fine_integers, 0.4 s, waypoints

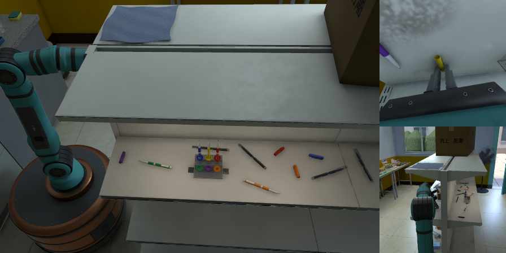R 635 -62 16, -3 -48 -88, 100 -5 0, 12. Base. Camera 675 -965 923, 6 67 -74, 99 -13 -4
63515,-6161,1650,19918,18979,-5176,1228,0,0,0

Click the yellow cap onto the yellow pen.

62457,-5491,3403,19918,18982,-5157,36,1,0,0
